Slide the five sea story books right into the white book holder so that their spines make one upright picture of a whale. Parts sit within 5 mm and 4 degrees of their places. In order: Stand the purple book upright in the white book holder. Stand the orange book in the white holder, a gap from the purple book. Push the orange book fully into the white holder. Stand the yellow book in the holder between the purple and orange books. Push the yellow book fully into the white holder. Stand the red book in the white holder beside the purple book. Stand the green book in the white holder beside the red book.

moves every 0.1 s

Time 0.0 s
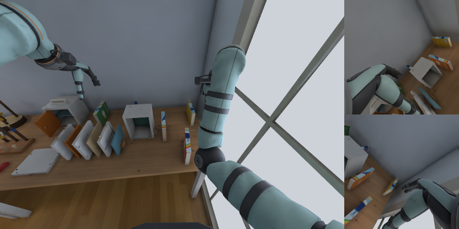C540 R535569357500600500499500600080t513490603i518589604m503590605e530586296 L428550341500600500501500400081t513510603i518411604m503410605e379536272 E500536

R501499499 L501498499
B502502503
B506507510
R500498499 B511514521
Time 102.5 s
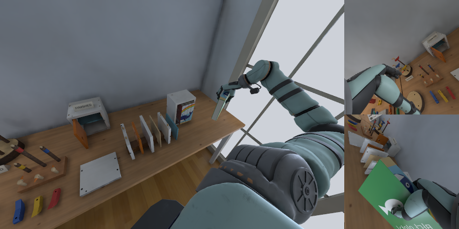C542 R571587375501600504415499553021t512521604i517555605m503555606e614563297 L370549259500600500571500429081t513510603i518411604m503410605e382536175 E455540

R492511496510494499500
R491513495514493499500
R491514494516492500500
R491515495517491500500
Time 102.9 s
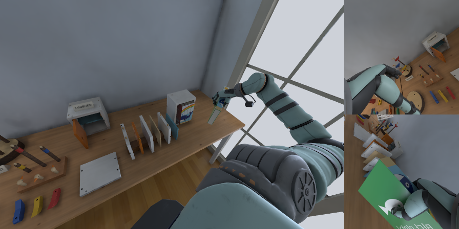C542 R567594374500597525410489542021t512521604i517555605m503555606e614572292 L370549259500600500571500429081t513510603i518411604m503410605e382536175 E455540

R491515495517490499500
R491515495516491499500t500522493i500487496
R490515495516491500500
R490515495517491500500
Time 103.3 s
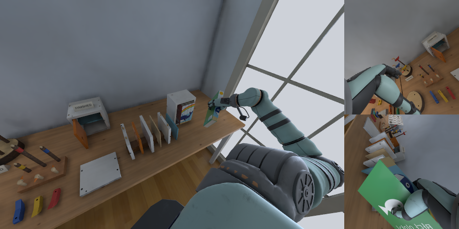C542 R562602373496587548405482524021t512521604i517555605m503555606e612584284 L370549259500600500571500429081t513510603i518411604m503410605e382536175 E455540

R490514495517491500500
R490514495516491500500
R489514495516491500500
R489515495517491500500
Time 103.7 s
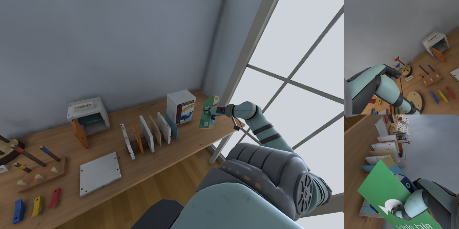C542 R557610373488572568403478506021t512521604i518555605m503555606e607596277 L370549259500600500571500429081t513510603i518411604m503410605e382536175 E455540

R488514495517491500500
R487514495517491500500
R487515496517492500500
R487516497517492499500
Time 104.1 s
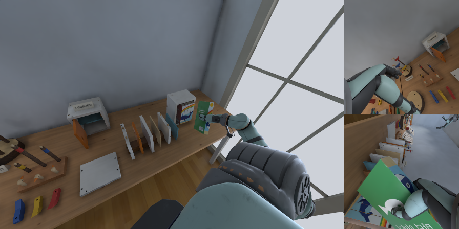C542 R551617372478552582403479487021t512521604i518555605m503555606e600606271 L370549259500600500571500429081t513510603i518411604m503410605e382536175 E455540

R485517498517491499500
R485518500517491500500
R484519501516491499500
R483520502517492499500
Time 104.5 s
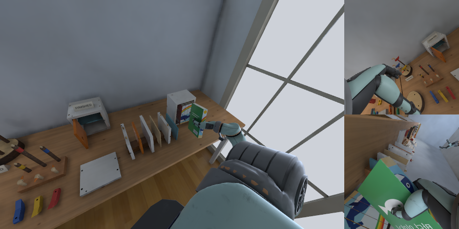C542 R543625373466530589406485469021t512521604i518555605m503555606e591614271 L370549259500600500571500429081t513510603i518411604m503410605e382536175 E455540

R483520502517492499500
R482521503517491499500
R482521504517492499500
R483519505515493499500
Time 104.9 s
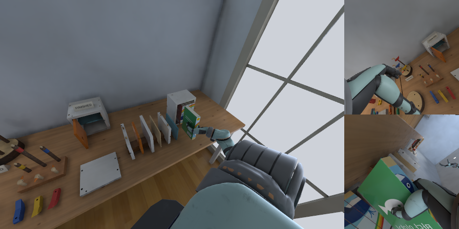C542 R535635375455507589411495455021t512521604i518555605m503555606e582620275 L370549259500600500571500429081t513510603i518411604m503410605e383536175 E455540

R485517507512494499500
R489513508507497499500
R494509508503499499500
R497504504
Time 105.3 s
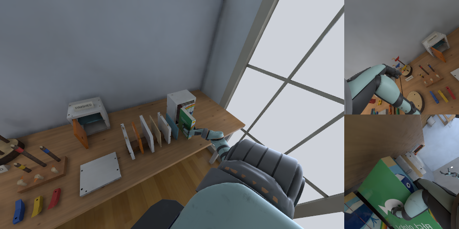C542 R530641379451499587413500451021t512521604i518555605m503555606e577622282 L370549259500600500571500429081t513510603i518411604m503410605e383536175 E455540

hold
hold
hold
hold
R499497500
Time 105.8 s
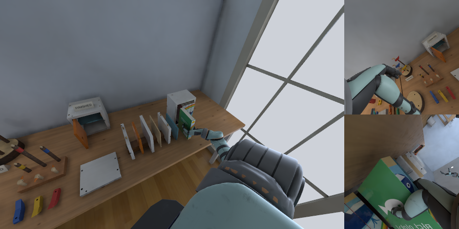C542 R530641379451500587413500451021t512521604i518555605m503555606e577622282 L370549259500600500571500429081t513510603i518411604m503410605e383536175 E455540

R498497502
R498498503501500500500
R498498504
R498498504501500501500
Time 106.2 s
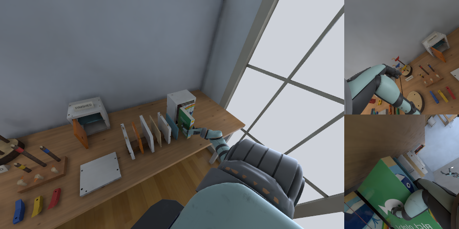C542 R529641381451499587413500451021t512521604i518555605m503555606e576622284 L370549259500600500571500429081t513510603i518411604m503410605e383536175 E455540

R497498503
R497497503501500500500
R498497504
R499497504
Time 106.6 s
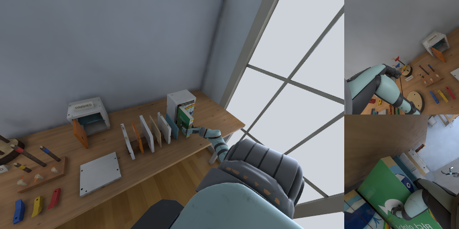C542 R528641383451498587413500451021t512521604i518555605m503555606e575623286 L370549259500600500571500429081t513510603i518411604m503410605e383536175 E455540

R499497504
R500497504
R500498503
R500498503
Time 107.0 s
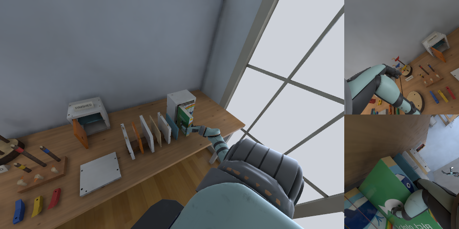C542 R528641385451498587413500451021t512521604i518555605m503555606e574622288 L370549259500600500571500429081t513510603i518411604m503410605e383536175 E455540

R500497504
R499497504
R498498504
R498498504
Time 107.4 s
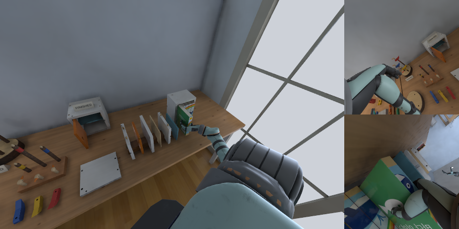C542 R527641387451498587413500451021t512521604i518555605m503555606e574622291 L370549259500600500571500429081t513510603i518411604m503410605e383536175 E455540

R498498504
R497498504
R497498504
R497498504
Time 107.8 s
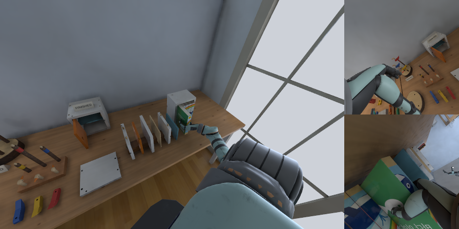C542 R526641389451498587413500451021t512521604i518555605m503555606e573622293 L370549259500600500571500429081t513510603i518411604m503410605e383536175 E455540

R497498504
R498498504
R498498504
R497498504e493502504
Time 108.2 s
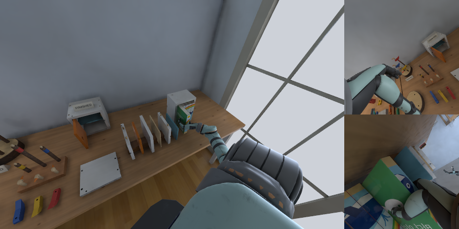C542 R524642391451498587413500451021t512521604i518555605m503555606e571622295 L370549259500600500571500429081t513510603i518411604m503410605e383536175 E455540

R497498504e493502504
R498498503e496500504
R498498503
R498499504
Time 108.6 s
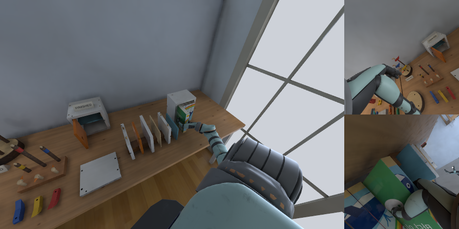C542 R523642393451498587413500451021t512521604i518555605m503555606e569622297 L370549259500600500571500429081t513510603i518411604m503410605e383535175 E455540

R498499504
R498499504
R498499504
R498499503
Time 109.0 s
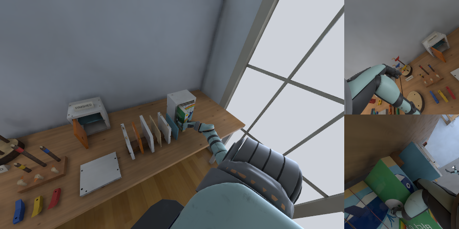C542 R522643395451498587413500451021t512521604i518555605m503555606e568621299 L370549259500600500571500429081t513510603i518411604m503410605e383535175 E455540

hold
hold
hold
R500499499498500499500t500514497i499492498m501494498
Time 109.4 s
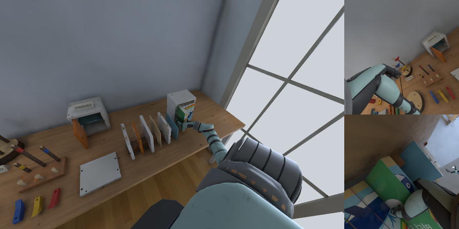C542 R522643396451499587413500451021t512521604i518555605m503555606e568621300 L370549259500600500571500429081t513510603i518411604m503410605e383535175 E455540

R500499499495501497500t500502500i500499500m500499500
R501500498492501495500t500499500i500501500m500501500
R501501499488500494500t500499500i500501500m500502500
R500502500486500493500t500499500i500502500m500502500
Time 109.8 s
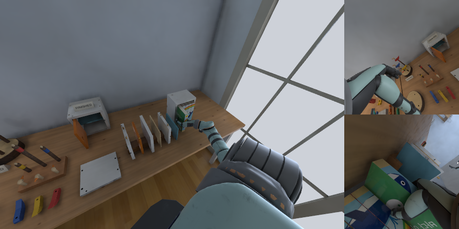C542 R521644396452515586413500451026t512519605i517557605m503557606e571620300 L370549259500600500571500429081t513510603i518411604m503410605e383536175 E455540

R499503500485500492500t501498500i500502500m500503500
R499502500485500492500t501493500i500508500m500507500
R500501500485500492500i500507500
R500502500485500491500t500497500
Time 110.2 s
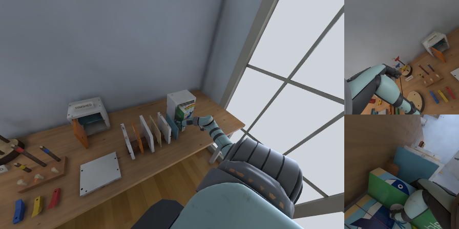C542 R521646396455537581413500452036t513514605i517563606m503563606e576616303 L370549259500600500571500429081t513510603i518411604m503410605e383536175 E455540

R499502500485500492500
R499502500485500492500t500501500
R500502501485500492500t500502500
R499502501485500492500
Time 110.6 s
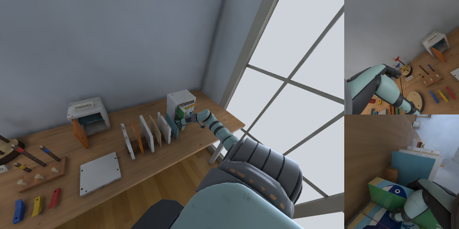C542 R521649396462562569412500452038t513514605i517564605m503564606e579610310 L370549259500600500571500429081t513510603i518411604m503410605e383536175 E455540

R499502501485499492500e497487520
R499503501485499492500
R499502501486500492500
R499501501490500494500
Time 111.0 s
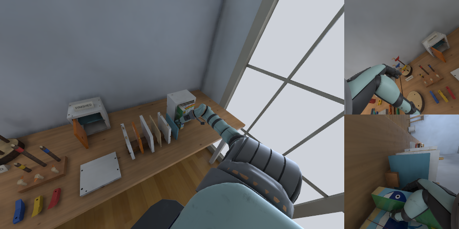C542 R521651396471579554413501451037t513515605i517564605m503564606e578604318 L370549259500600500571500429081t513510603i518411604m503410605e383536175 E455540

R500500500493500496500
R503498494
R507496487
R510494479
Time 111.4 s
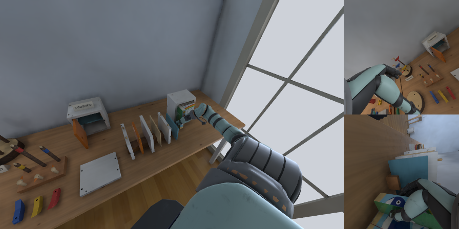C543 R523651392473582550413501451037t513514605i517564605m503564606e580602318 L370549259500600500571500429081t513510603i518411604m503410605e383535174 E455540

R510493474
R501495477
R491497486
R487498500
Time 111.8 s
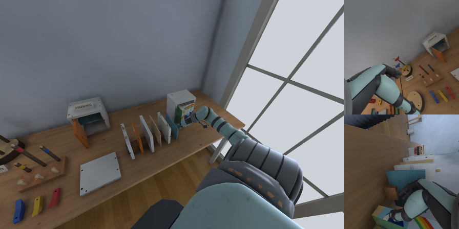C542 R523650385473582551413501451037t513515605i517564605m503564606e586603312 L370549259500600500571500429081t513510603i518411604m503410605e382536175 E455540

R487498512
R488499517
R489499518
R491499516t496500500
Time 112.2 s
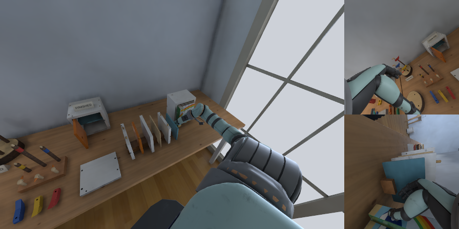C542 R517650391473582550413500452037t517515605i517565605m503564606e580603318 L370549259500600500571500429081t513510603i518411604m503410605e383536175 E455540

R493498513t495500499m500500499
R496498509t494499499
R497498505t493499499
hold
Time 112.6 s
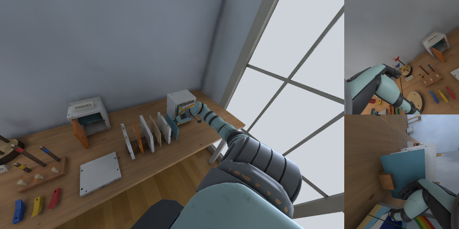C542 R516650395473582550413500452037t516515604i517565605m503564605e577602321 L370549259500600500571500429081t513510603i518411604m503410605e383536175 E455540

Rt493500500
Rt492500500
R500498501
Rt491496500i500503500m500503501
R501498498t490489499i500509500m500509500
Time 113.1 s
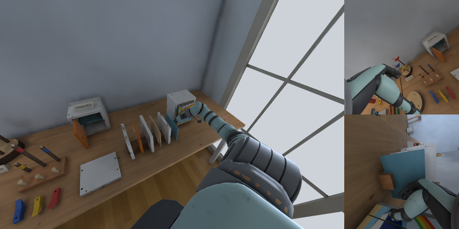C542 R516650395473582550412500452039t515514605i517566605m503566605e576602321 L370549259500600500571500429081t513510603i518411604m503410605e383536175 E455540

R503498495t490481499i500514500m500514500e503503495
R508497490t491474497i500517500m500517500e507503491
R513495486t495472493i500517499m500518500
R520491487t503486497m500514499
